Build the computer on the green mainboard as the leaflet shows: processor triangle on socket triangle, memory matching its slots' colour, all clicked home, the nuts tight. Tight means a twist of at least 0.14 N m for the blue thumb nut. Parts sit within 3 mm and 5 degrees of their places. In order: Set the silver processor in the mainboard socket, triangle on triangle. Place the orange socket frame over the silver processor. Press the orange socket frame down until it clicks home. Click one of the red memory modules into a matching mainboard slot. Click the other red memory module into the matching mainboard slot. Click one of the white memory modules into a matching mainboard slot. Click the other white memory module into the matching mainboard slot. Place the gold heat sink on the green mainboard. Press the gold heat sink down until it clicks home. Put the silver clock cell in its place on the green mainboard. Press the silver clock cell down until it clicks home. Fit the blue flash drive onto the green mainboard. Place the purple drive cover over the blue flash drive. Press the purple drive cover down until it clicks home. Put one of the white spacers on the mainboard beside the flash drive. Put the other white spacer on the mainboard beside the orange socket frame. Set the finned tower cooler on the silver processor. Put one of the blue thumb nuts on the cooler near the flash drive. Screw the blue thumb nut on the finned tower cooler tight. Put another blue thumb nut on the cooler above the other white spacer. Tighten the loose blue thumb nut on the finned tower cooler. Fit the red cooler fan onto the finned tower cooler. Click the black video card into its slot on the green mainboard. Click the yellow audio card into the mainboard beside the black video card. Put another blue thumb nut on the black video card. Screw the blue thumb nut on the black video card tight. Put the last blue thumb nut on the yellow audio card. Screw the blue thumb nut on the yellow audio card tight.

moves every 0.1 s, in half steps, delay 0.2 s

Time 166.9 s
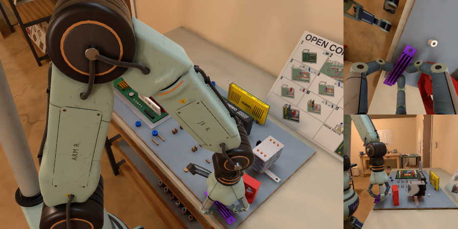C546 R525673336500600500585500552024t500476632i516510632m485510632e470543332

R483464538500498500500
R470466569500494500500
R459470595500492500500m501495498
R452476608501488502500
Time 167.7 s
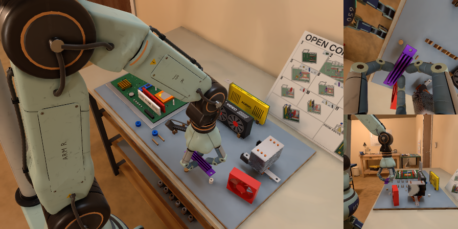C546 R510661372501600499576500565024t500476632i515510631m485510631e458540331

R450500618501468502500
R451502615503464501500t500505498i498496498m502495498
R452502612504462503500
R448504614504458503500
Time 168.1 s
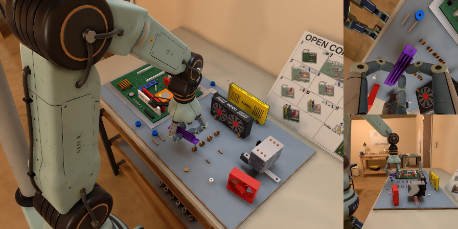C546 R501660393501600499561500579023t500477632i515511631m486511631e463542338

R450506613501456502500
R449506616501452502500
R449508616503448501500
R450510613503444501500
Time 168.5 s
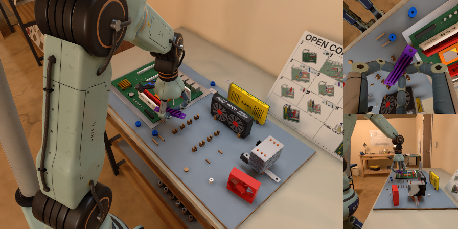C546 R490661418501600499532501595023t500477632i515511631m486511631e466547353

R451510615501440502500
R451510615501436502500
R453512611503434501500
R454514604503434501500
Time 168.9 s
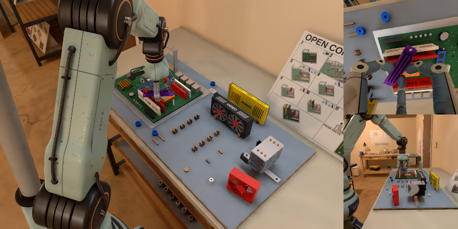C546 R479663443500600499487501599023t500477632i515511631m486511631e465556370

R458516598503436501500
R467518575503450501500
R479520551502466499500
R489518526502482499500
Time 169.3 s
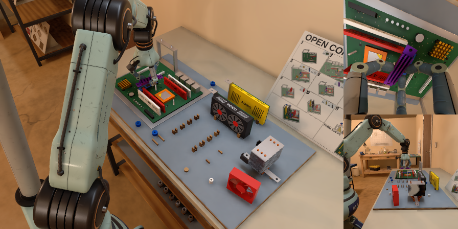C546 R470666464500600499445501584023t500476632i515511631m486511631e462568385

R497516511
R501508502501498502500
Ri499496499m501495498
hold
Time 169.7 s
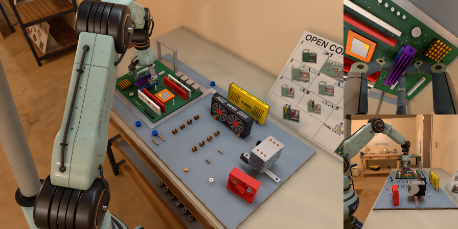C546 R469669467500600500438500579023t500476632i515511631m486511631e461571388

R500500500
hold
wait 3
R499502498499498498500
R498506496
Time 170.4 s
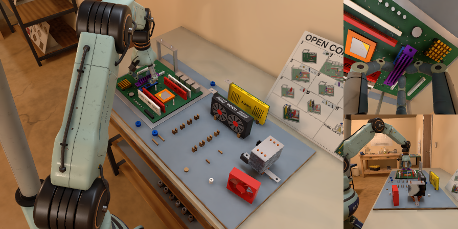C546 R469669467500600500438500579023t500476632i515510631m486510631e461571388

R499510498500498500500
R500510500
R500510500
R500508500
